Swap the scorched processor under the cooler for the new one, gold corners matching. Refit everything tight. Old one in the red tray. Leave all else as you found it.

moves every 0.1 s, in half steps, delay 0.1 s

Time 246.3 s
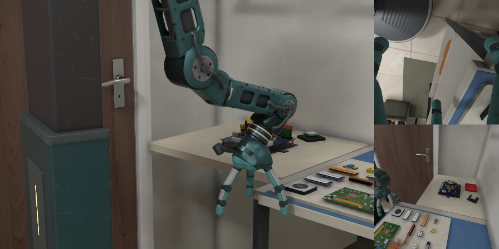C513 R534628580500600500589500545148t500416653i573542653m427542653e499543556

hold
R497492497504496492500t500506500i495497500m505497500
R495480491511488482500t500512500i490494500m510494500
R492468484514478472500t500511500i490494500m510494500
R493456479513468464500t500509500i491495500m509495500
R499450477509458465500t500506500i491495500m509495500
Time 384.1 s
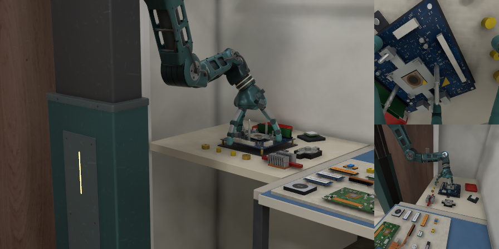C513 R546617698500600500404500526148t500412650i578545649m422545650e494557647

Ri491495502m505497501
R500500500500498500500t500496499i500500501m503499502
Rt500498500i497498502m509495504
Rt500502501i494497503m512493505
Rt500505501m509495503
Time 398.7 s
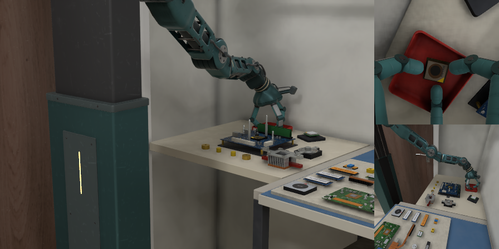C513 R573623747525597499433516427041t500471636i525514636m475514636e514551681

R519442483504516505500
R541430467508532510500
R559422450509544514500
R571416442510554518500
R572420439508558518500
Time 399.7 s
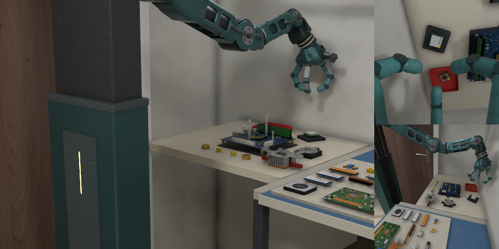C513 R598588726502600500401502487045t500469636i527515636m473516636e533536677

R504502499500502500500
R498500501
hold
hold
hold
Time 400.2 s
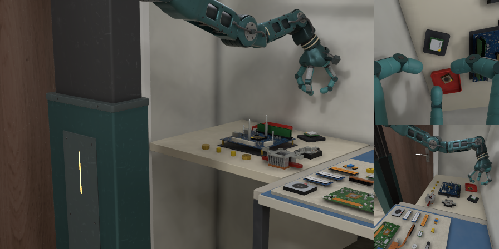C513 R600589724500600500400500494045t500469636i527515636m473516636e535534677

R500508500e501506502
R500522500e501520502
R500536500e501532502
R500548500e500538500
R500544500e500536500
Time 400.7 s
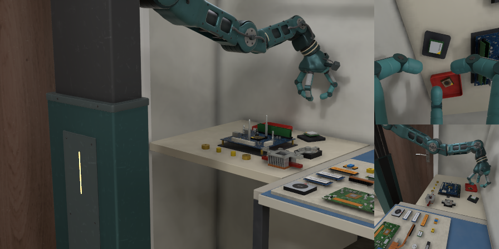C513 R600593724500600500400500494045t500469636i527515636m473516636e535538677

R500536500e501534502
R500534500e501534502
R500534500e501534502
R500534500e501534502
R500534500e501534502
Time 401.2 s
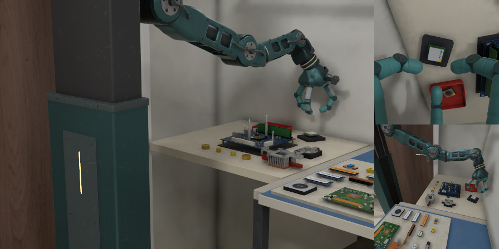C513 R600605724500600500400500494045t500469636i527515636m473516636e535548677

R500534500e500536500
R500534500e500536500
R500534500e501536502
R500530500e501536502
R500518500e501532502
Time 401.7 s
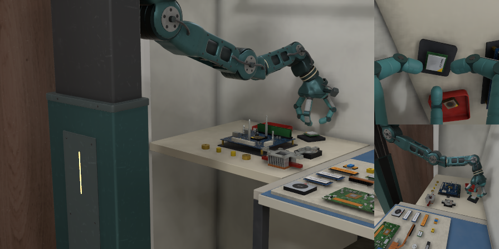C513 R600615724500600500400500494045t500469636i527515636m473516636e535557677

hold
hold
hold
hold
hold
R500516500
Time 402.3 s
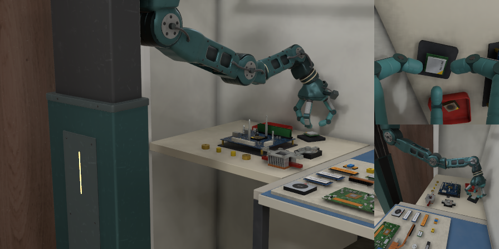C513 R600616724500600500400500494045t500469636i527515636m473516636e535561677

R499528498
R499532498
R500528500
R498516501
R498504501500500500500
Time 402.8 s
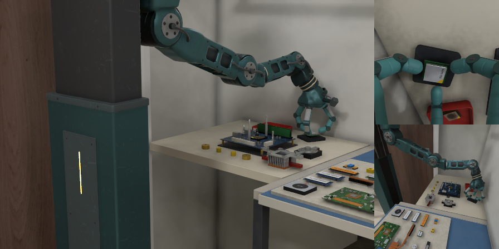C513 R600622724500600500400500494045t500469636i527515636m473516636e535562677

hold
hold
R503500501t500501500i498499500m502499500
R503498501t500506500i493496500m507496500
Rt500510500i490494500m510494500
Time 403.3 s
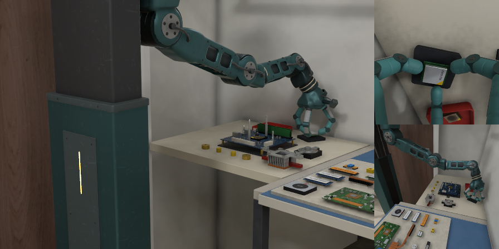C513 R600623724500600500400500494044t500469636i526515636m473515636e535561677

Rt500502500i498499500m502499500
Rt500501499i498499498m502499498
Rt500502498i497498497m503498497
Rt500503499
hold
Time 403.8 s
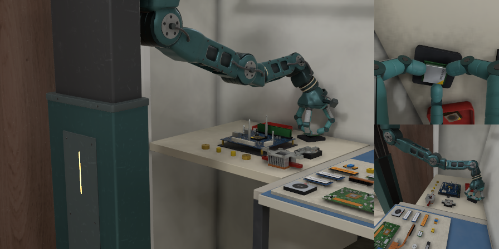C513 R600623724500600500400500494033t500475636i521512636m478512636e535561677

Rt500503499
R500496500
R502486499e503480501
R502472499e503464501
R500460500e503456501
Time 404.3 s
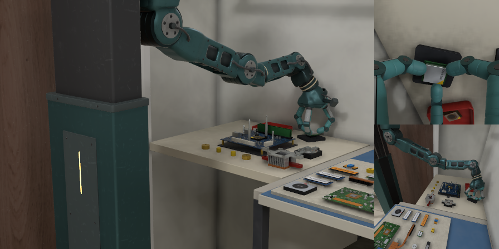C513 R600621724500600500400500494033t500475636i521512636m478512636e535560677

R497456499e500456500
R498448501e500456500
R500444500e500456500
R500446500e500456500
R500452500e502454499
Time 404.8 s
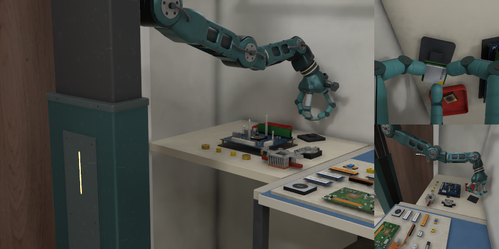C513 R600608724500600500400500494033t500475636i521512636m478512636e535548677

R500454500e500454500
R500454500e500454500
R500456500e500454500
R500458500e500454500
R500456500e500454500
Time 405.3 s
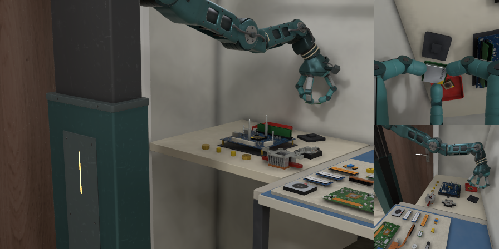C513 R600595724500600500400500494033t500475636i521512636m478512636e535535677

R500456500e500456500
R500456500e500456500
R499458498e500456500
R500454500e500456500
R500456500e500456500
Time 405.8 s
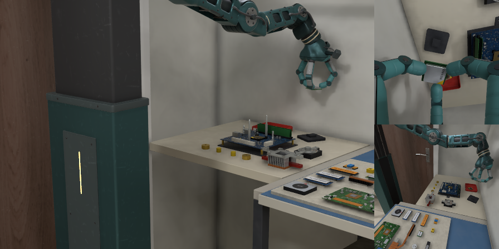C513 R600583724500600500400500494033t500475636i521512636m478512636e535523677

R500460500e500454500
R499466498e501454502
R500474500e501462502
R500486500t500504498e501480502
Re502498499
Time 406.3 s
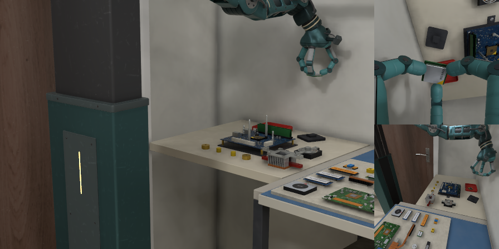C513 R600573724500600500400500494033t500475636i521512636m478512636e535511677

hold
Rt500503498i497499499m503499499
Rt500502498i498499499m502499499
hold
R497492499i497499499
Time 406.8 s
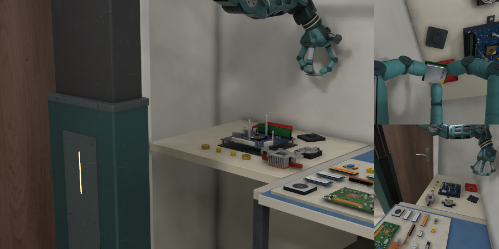C513 R600573724500600500400500494032t500476636i521512636m478512636e535511677

R495480498i497499499
R481482494500496500500
R459500485501490502500
R436518473501484502500
R418534465500480500500i496499498m503499499
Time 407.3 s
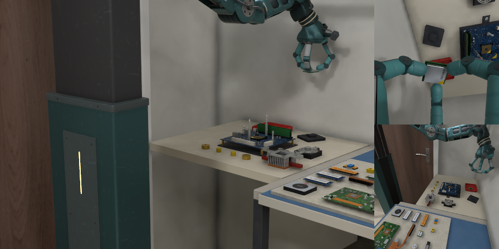C513 R596571723500600500400500490032t500476635i521512636m478512636e531520675

R406546460498476501500i496498498m504499498
R402552460498474501500t500502499i495498498m504499498
R402554462500476500500i495498498m504499498
R406560460501476502500i495498497m504499498
R414568464501478502500i495498497m504499498
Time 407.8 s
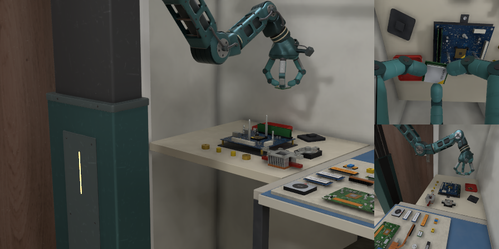C513 R571583712500600500405500469032t500476635i521512636m478512636e512546660

R428582470500482500500i496499498m503500499
R445594476498486501500t500501500i497499498m503500499
R471598489499492503500i496499498m503500499
R490592497i496499498m503500499
R500570500i496499498m503500499
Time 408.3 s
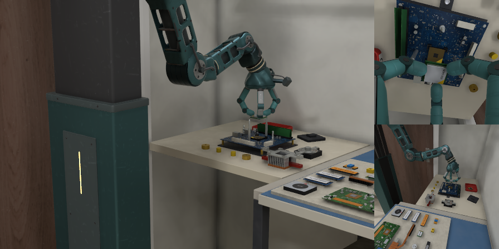C513 R554606705500600499411499455032t500476636i521512636m478512636e497557646

R500546500i496499498m504500499
R500520500t500502499i495499497m504499498
Rt500501500i496499498m503500499
Ri496499498m503500499
Ri496499499m503500499
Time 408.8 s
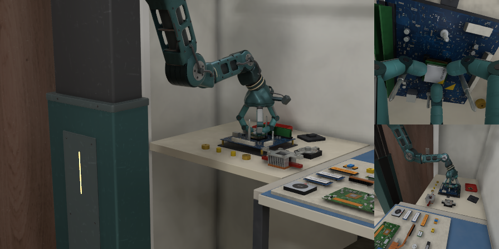C513 R554617705499600499411499455032t500476636i521512636m478512636e497557646

R502500499i496499498m503500498
R504502499i496499498m503500498
R504504499i496499498m503500499
R502504499i496499498m503500499
R500504500i496499498m503500499
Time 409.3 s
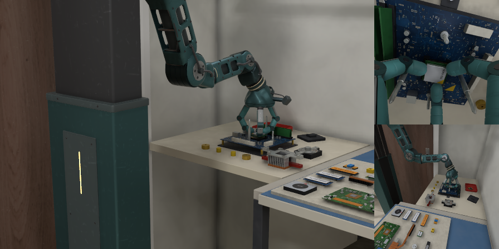C513 R554618704499600499411499455032t500475636i521512636m478513636e497557646

Ri496499498m503500499
R498502501i496499498m503500499
R498502501i496500498m503500499
R498502501i496500498m503500499
R498502501i496500499m503500499
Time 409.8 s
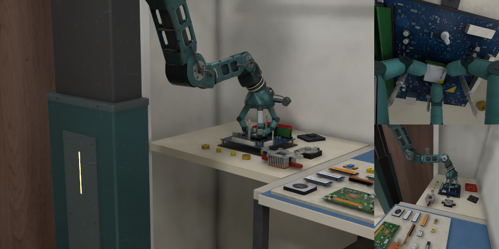C513 R554618705499600500411499455032t500475636i521512636m478513636e497557646

R500504500i496500499m503500499
Ri496500499m503500499
R500502500i496500498m503500499
Ri496500498m503500499
Ri496500498m503500499
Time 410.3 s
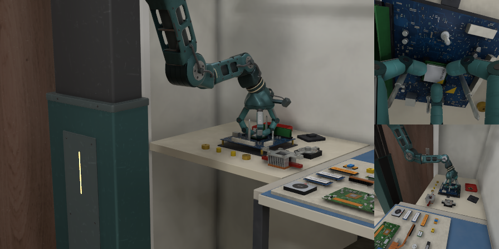C513 R554619705499600500411499455032t500475636i521512636m478513636e497557646

Ri496500498m503500499
Ri496500498m503500499
Rt500501499i497500499m502500499
Rt500500499i499500500m501500500
R500502500t500499500i501500500m499500500
Rt500498500i501501500m498501500
Rt500497500i502501500
Rt500497500i503502500m497502500
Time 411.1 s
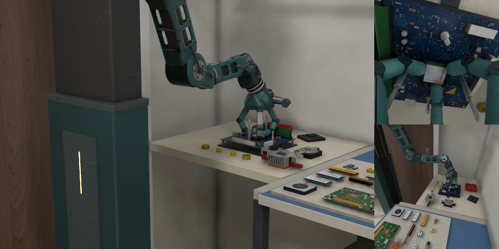C513 R554619705499600500411499455035t500474636i522513636m477513636e497557646

Rt500496500i504502500m497502500
hold
hold
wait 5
R500494500
R500478500
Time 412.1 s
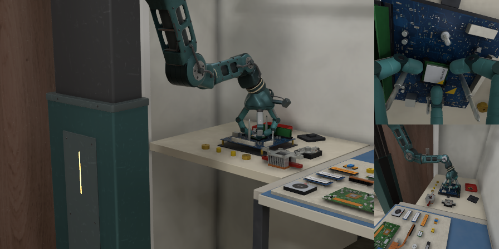C513 R554619705499600500411499455043t500470636i526515636m474515636e497557646

R500460500
R500448500
R500446500
R500450500
R500460500500498500500
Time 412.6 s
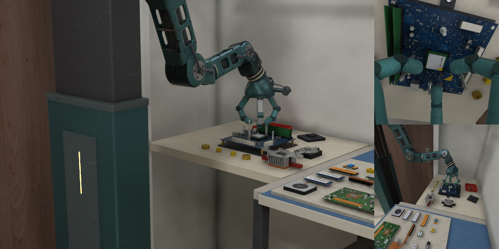C513 R554609705500600500411500455043t500470636i526515636m474515636e497557646

R500478500
R500494500500500500500
hold
hold
Rt500499501i501501501m499500501
Rt500488507i511506507m490506507
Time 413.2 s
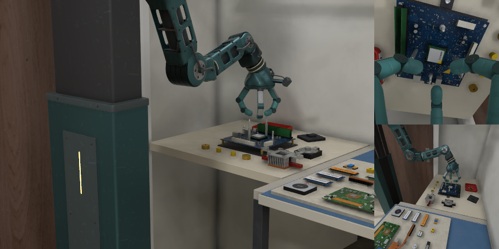C513 R554603705500600500411500455043t500470636i526515636m474515636e497557646

Rt500462512i534519513m467519513
Rt500441505i550529507m450529507
Rt500439492i553530495m447531495
Ri538522487m461522487
Rt500482490
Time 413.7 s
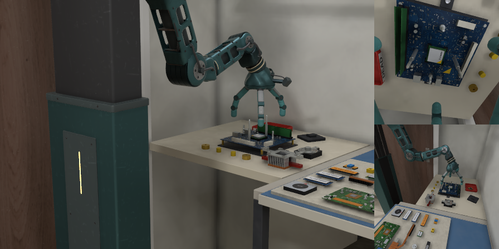C513 R554603705500600500411500455148t500402642i582547645m418547645e497557646

Rt500494496
hold
R502500493500502500500t500505504i496498502m504498502
R503502472500510500500t500511509i491495506m509495506
R503504446500520500500t500513510i489494508m511494508
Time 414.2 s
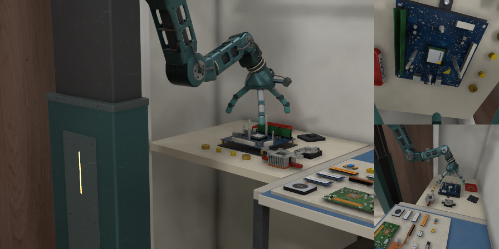C513 R554603703500600500410500456148t500395638i591553639m408553639e497557646

R503504416500530500500t500510508i490494508m510494508
R505506392500538500500t500501500i497498501m503498501
R503508380500542500500t500504501i493496503m507496503
R505508378498542501500t500502501i499499501m502499501
R505508380498542501500t500501502
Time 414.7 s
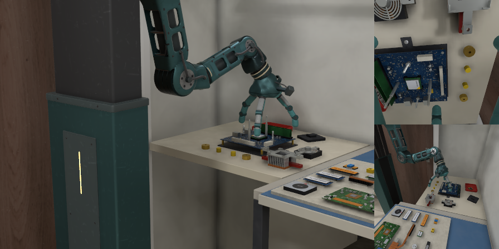C513 R555605677500600501401500487148t500407646i579546647m420546647e490561634

R506510382498542501500t500497499i504502499m496502499
R505514386498540501500t500502501i496498502m503498502
R505518397497536499500t500502501i499499501m501500501
R503526429497524499500t500504502i496498502m503498502
R502528463497514499500t500505503i493496503m506497503
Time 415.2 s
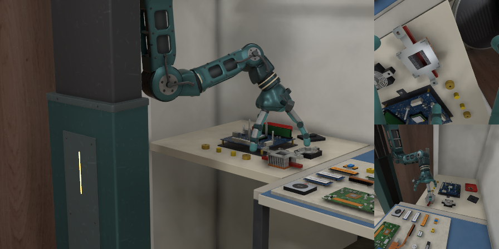C513 R557609647500600501403499523148t500408648i579546648m421546648e481562624

R500518487t500499500i501501500m499500500
hold
hold
R500500500
R500504500
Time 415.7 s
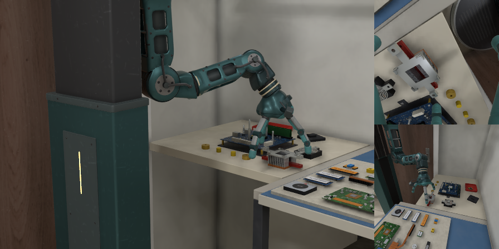C513 R557612644500600500404500527148t500408648i580546649m420546648e479562623

R500518500502498499500
R500530500502496499500
R499522498
hold
hold
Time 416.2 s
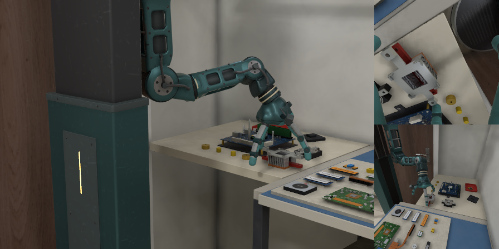C513 R557617644500600500403500525148t500408648i580546649m420546648e479562623

Rt500501501i498499501m501499501
Rt500507504i493496504m506496504
Rt500512504i488493504m511494504
Rt500512503i489494503m511494503
Rm504498501
Rt500496499i498499502m506497503
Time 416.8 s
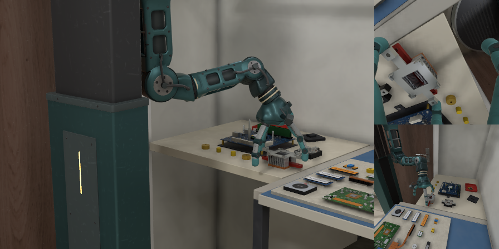C513 R557616644500600500403500525148t500417651i568539653m427542651e479562623

Rt500499500i494497503m512493505
Rt500503501i491495503m515491505
Rt500507502m510494503
Rt500514505i491495500m511493502
hold
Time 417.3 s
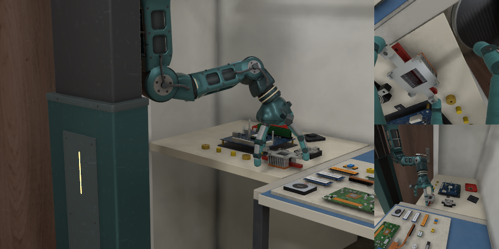C513 R557616644500600501403500525140t500413650i559534656m431540653e479562623

Rt500511505m511493502
Rm511492503
Rm511491503
R499492503t501510503m511491503
R499480504t501511503m511491503
R498466520t501510503m511491503
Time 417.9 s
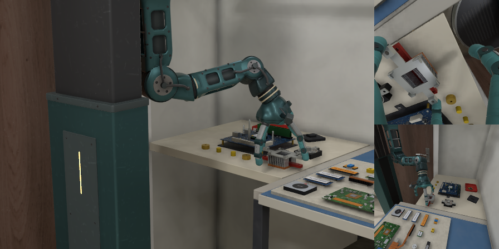C513 R557616644500600500403500525136t500414652i554531655m430540652e478562623

R493458542t501510503m511491503
R487454568501502502500t501510503m511490503
R482454591t501510503m511490503
R480454602500502500500t501509503i502501500m510491503
R481456604t501508503i503502500m508491503
